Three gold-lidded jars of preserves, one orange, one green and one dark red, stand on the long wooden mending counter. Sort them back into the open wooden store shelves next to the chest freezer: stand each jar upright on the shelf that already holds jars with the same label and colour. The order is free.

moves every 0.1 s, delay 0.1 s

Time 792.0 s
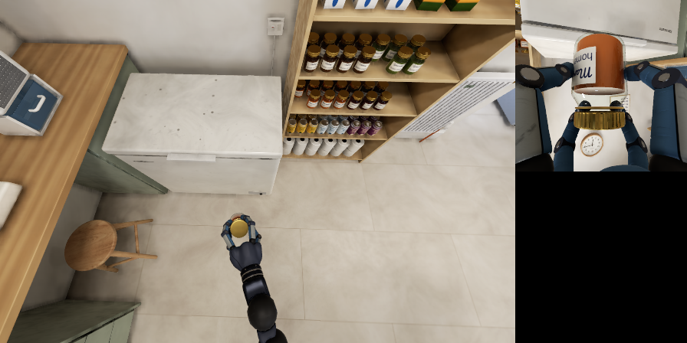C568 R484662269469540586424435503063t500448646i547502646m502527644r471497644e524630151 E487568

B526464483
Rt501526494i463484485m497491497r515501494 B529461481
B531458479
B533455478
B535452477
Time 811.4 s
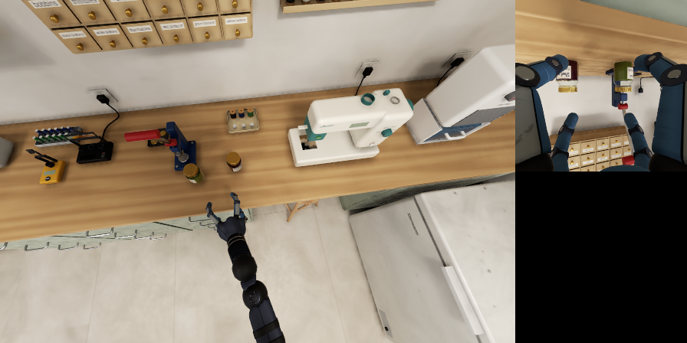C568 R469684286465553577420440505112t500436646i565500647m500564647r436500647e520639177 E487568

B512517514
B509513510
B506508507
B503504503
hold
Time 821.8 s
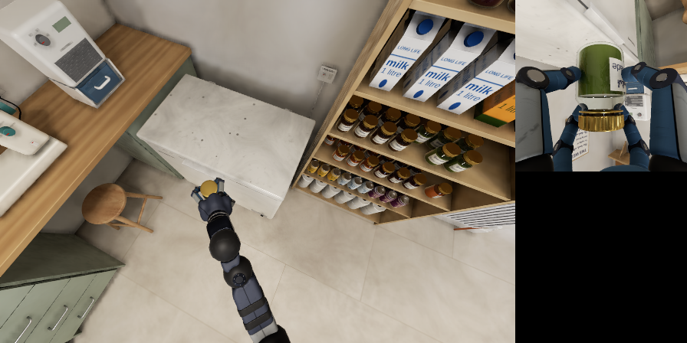C568 R461658296466564569416446510065t500455646i544500646m502536645r464497645e510640197 E487568

Rt501526491 B505478474
Rt501526491 B506470465
Rt501526491 B508464457
Rt501526491 B509458450
Rt501526491m481470485 B509452443
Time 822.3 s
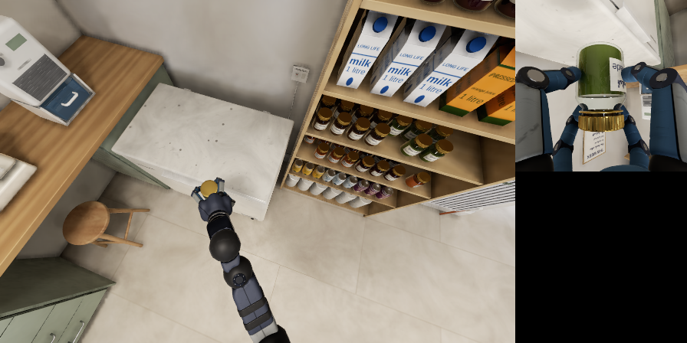C568 R461658296466564569416446510065t500455646i544500646m502536645r464497645e510640196 E487568

Rt501526491 B510447437
Rt501526491r527516489 B511443432
Rt501526491 B511440428
Rt501526491 B511437424
Rt501526491r528517489 B511434422
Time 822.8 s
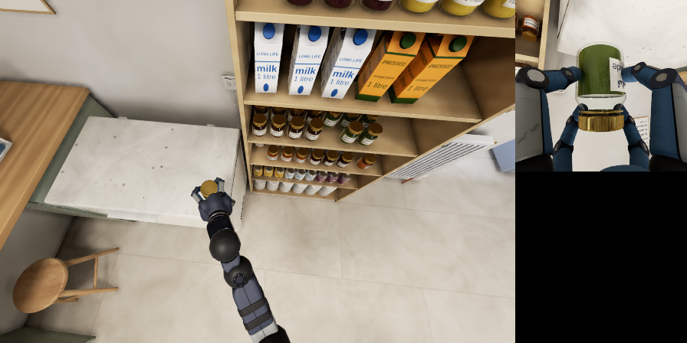C568 R461658296466564569416446510065t500455646i544500646m501536645r463497645e510640196 E487568

Rt501526491 B511433420
Rt501526491 B511433420
Rt501526491 B512434421
Rt501526491 B512435422
Rt501526491 B511437424
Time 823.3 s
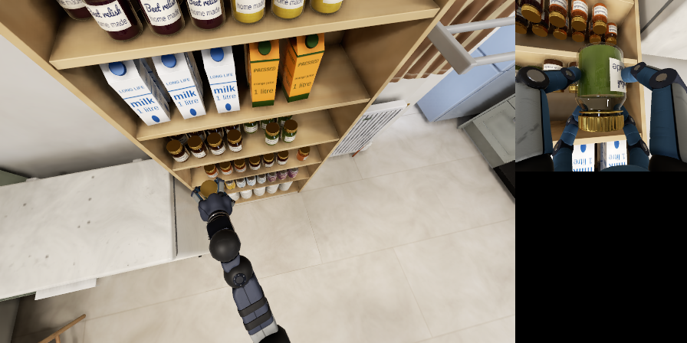C568 R461658296466564569416446510065t500455646i543500645m501536646r463498645e510640197 E487568

Rt501526491 B511440428
Rt501526491 B510444433
R500499500t501526491 B510448439
Rt501526491 B509453445
Rt501526491 B508459451
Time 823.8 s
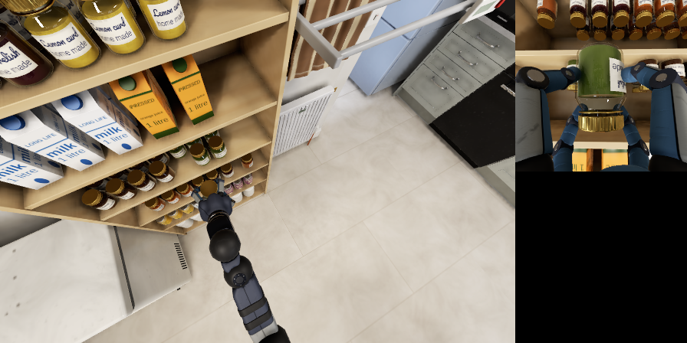C568 R461658296466565569416446510065t500455646i543500645m501536646r463498645e510640197 E487568

Rt501526491r528517489 B507466458
Rt501526491 B506473467
Rt501526491 B505480475
Rt501526491 B503487484
Rt501526491 B502494493
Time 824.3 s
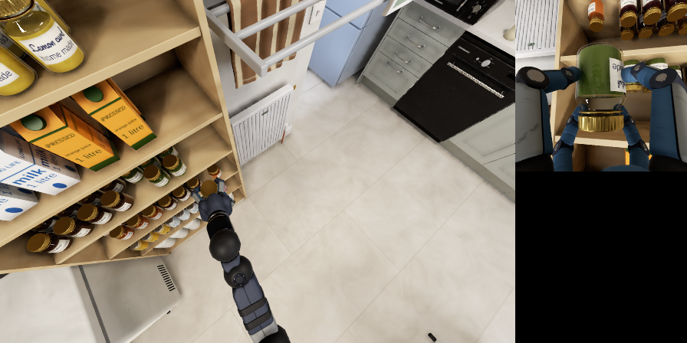C568 R461658296466564569416446510065t500455646i543500645m501536646r463498645e510640196 E487568

Rt501526491
Rt501526491
Rt501526491
Rt501526491
Rt501526491
Rt501526491
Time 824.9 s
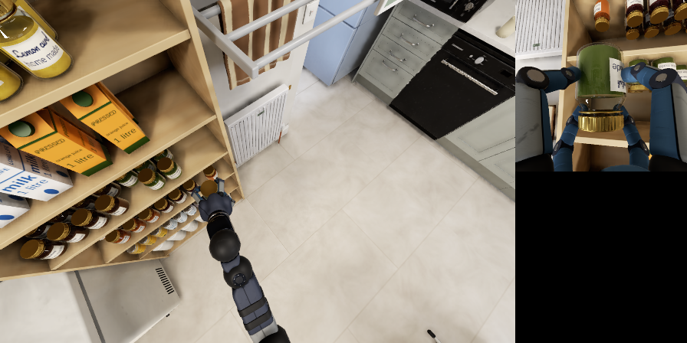C568 R461658296466564569416446510065t500455646i543500645m501536646r463498645e510640196 E487568

Rt501526491
Rt501526491
Rt501526491
R499500501t501526491
R493509513500501501500t501526491
R484519528499502503500t501526491
R480520537499502503500t501526492
R480516538499502503500t501526492
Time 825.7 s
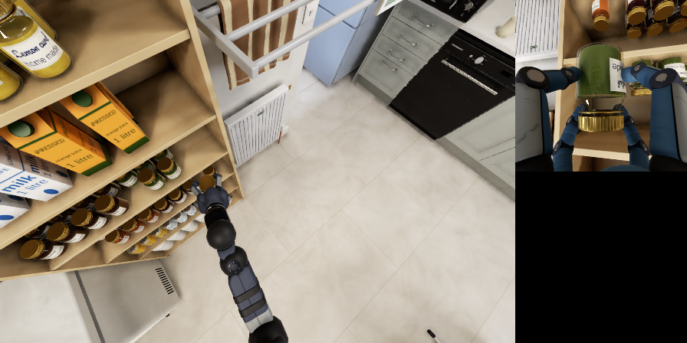C568 R456664304466564569418444512065t500455646i543500645m501536646r463498645e507640201 E487568

R481510536t501526491
R483505535t501526491
R483502534t501526491
R483500534t501526491
R483500534t501526491
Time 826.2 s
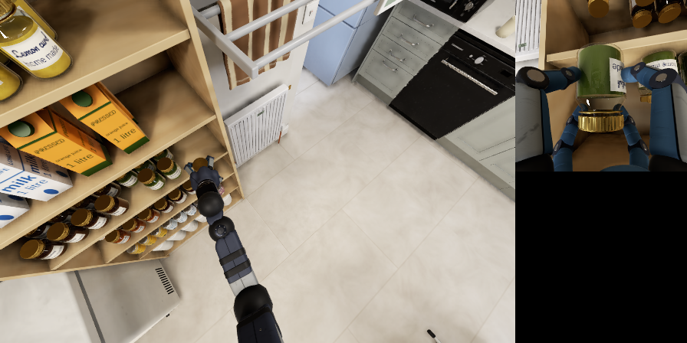C568 R446669324466564569419443513065t500455646i543500645m501536646r463498645e498634219 E487568

R483500535t501526491
R484501533t501526491
R485502531t501526491
R489505524t501526491
R492506516t501526491
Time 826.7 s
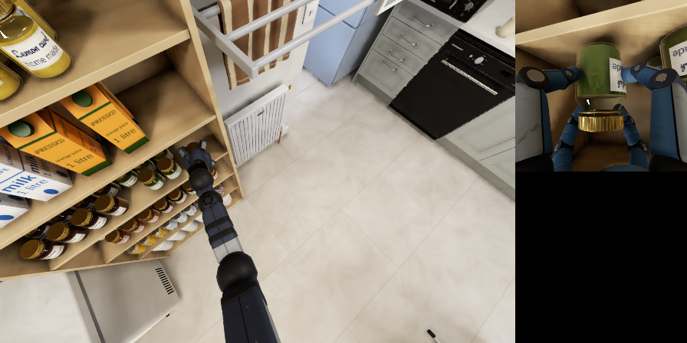C568 R437671342466564569419443513065t500455646i543500645m501536646r463498645e489622238 E487568

R497505508t501526491
Rt501526491
R500499501t501526491
Rt501526491
Rt501526491
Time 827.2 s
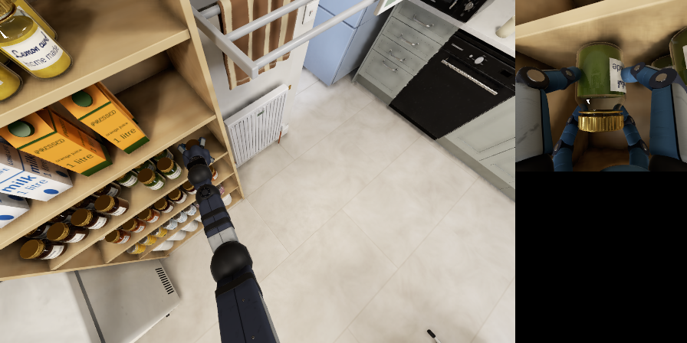C568 R436673345466564569419443513065t500455646i543500645m501536646r463498645e486617243 E487568

R500500500t501526491
R500503500t501526491
R500505500t501526491
R500504501t501526491
R500504500t501526492m483470485
R500499500t501525492
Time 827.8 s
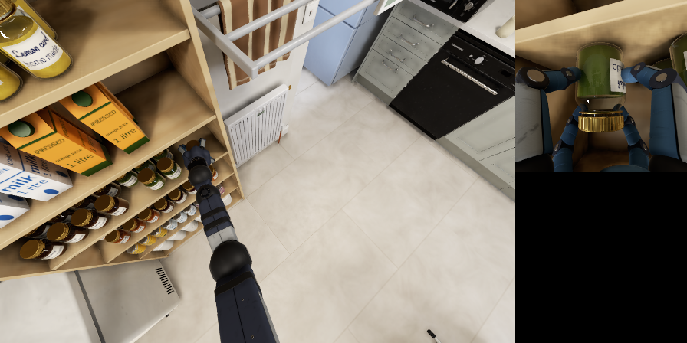C568 R436675345466564569419443513066t500455645i543500645m500537646r463498645e486616244 E487568

Rt501525492m483469484
Rt501526491
Rt501526491
Rt501526491
Rt501526491
Rt501521494i470485489m487473488r525512492
Rt501508498i488494497m497490497r509503498
Rt500499500i501500500m499500500r500500501
Rm499501500r500501500
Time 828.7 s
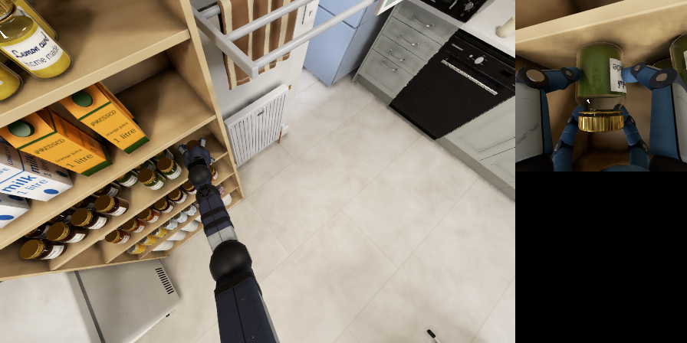C568 R436674345466564569419443513067t500454645i544500645m502537646r462497646e486616244 E487568

Rr499501500
Rt500500499i500499500m499501500
Rt500498500i502499500m498502500r498501500
R500501500t500494501i507499501m498508500r491502500
Rt500489501i512499501m498517500r482503500
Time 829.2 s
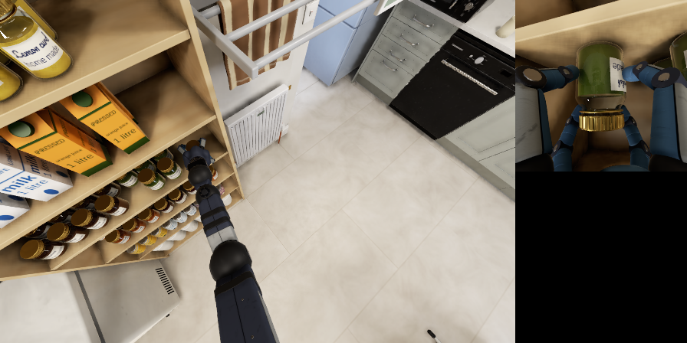C568 R436674345466564569419443513073t500451645i547500645m501540646r460498646e486616244 E487568

Rt500488501i512500501m498522499r482502500
Rt500493500m499516499r488501500
Rt500498500i503500500m500506500r495500500
R501499498i501500500r497500500
R506496488500500499500t500496500i504500500m500502501r495500500
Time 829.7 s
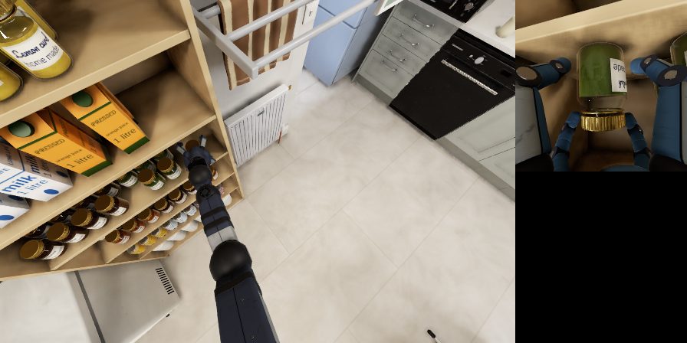C568 R436674345466564569419443513105t500440646i559500647m500561646r442500646e486616244 E487568

R512493475501499498500i505500500m500503500r495500500
R516491467502498498500r496500500
R518490465502498498500
R519492463503498499500
R520495460504499501500
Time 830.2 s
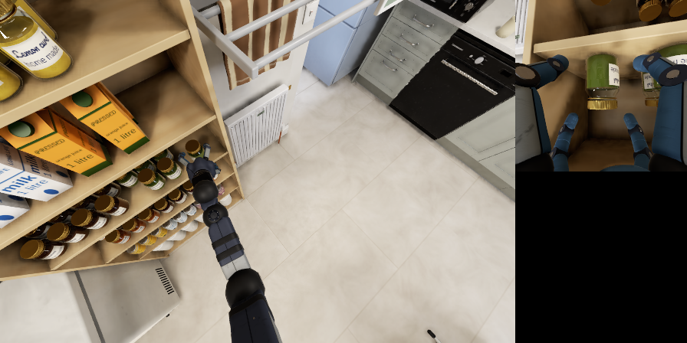C568 R444670330466563569417445510112t500436646i563500647m500564646r436500646e494629228 E487568

R521498457504500502500
R521499457504500502500
R520499458504500502500
R520499458504500502500
R521498457504500502500
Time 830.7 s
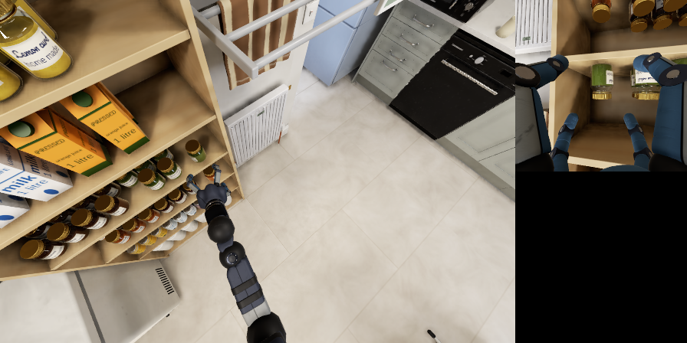C568 R455668307464557574419442506112t500436646i564500647m500564646r436500646e506639203 E487568

R520498459504500502500
R512499475
R504500492
hold
hold
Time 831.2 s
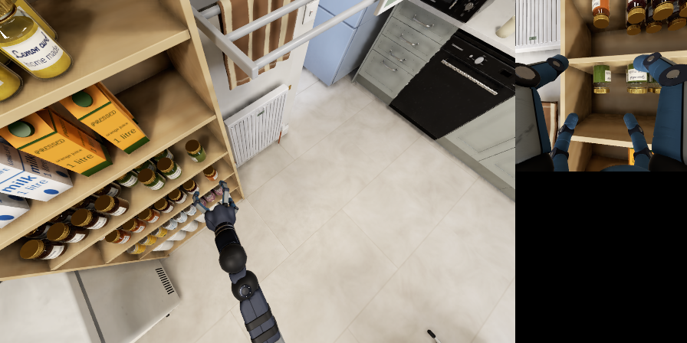C568 R462667293463553576420440503112t500436646i564500647m500564646r436500646e515640186 E487568

B500501502
B498506507
B496514516
B494522525
B491530533
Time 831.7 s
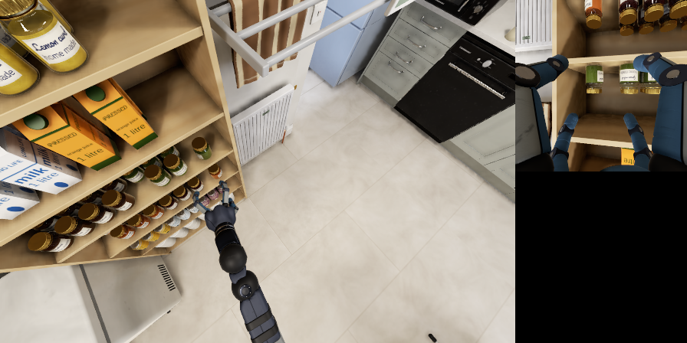C568 R462667293463553576420440503112t500436646i564500647m500564646r436500646e516640186 E487568

B489536541
B487542549
B485548555
B482553561
B480557566
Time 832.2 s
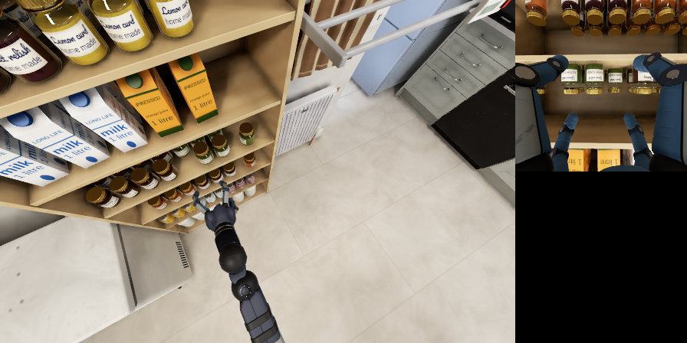C568 R462667293463553576420440503112t500436646i564500647m500564646r436500646e518640187 E487568

B479560570
B479562573
B478564575
B478566576
B477566577
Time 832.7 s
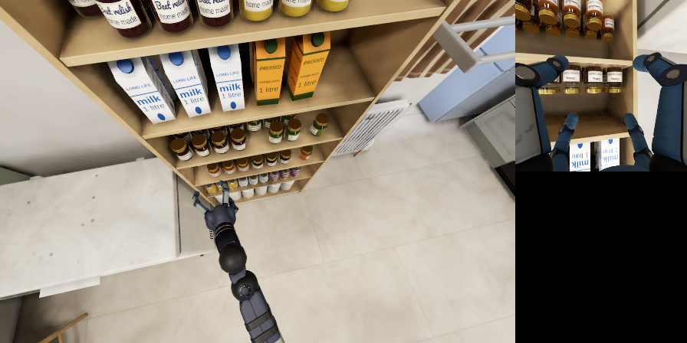C568 R462667293463553576420440503112t500436646i564500647m500564646r436500646e518640187 E487568

B477564576
B478562573
B480560570
B481557566
B483553561
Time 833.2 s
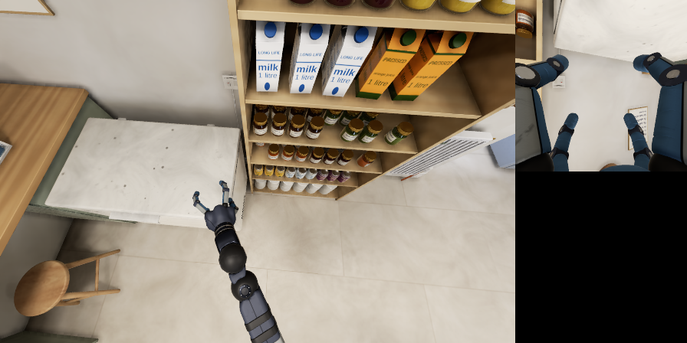C568 R462667293463553576420440503112t500436646i564500647m500564646r436500646e518640187 E487568

B485548555
B487542549
B489535542
B491529534
B493522525
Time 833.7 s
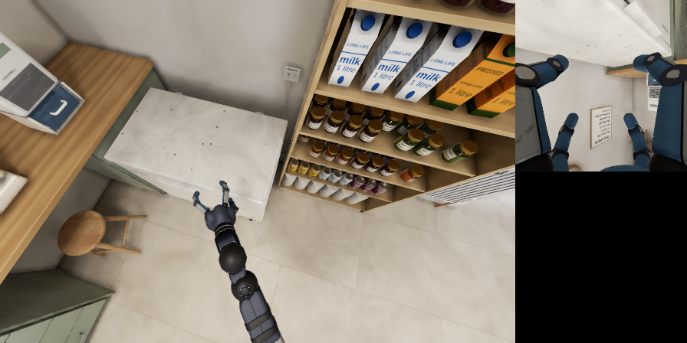C568 R462667293463553576420440503112t500436646i564500647m500564646r436500646e516640186 E487568

B496514516
B498507508
B501503503
B503505504
B506511508
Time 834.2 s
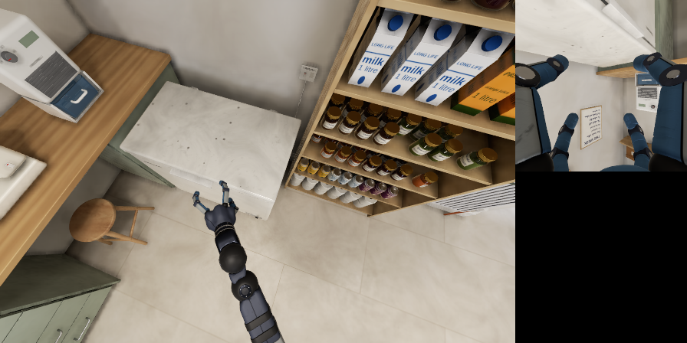C568 R462667293463553576420440503112t500436646i564500647m500564646r436500646e515640185 E487568

B509517512
B511522516
B514527521
B516532524
B518536527
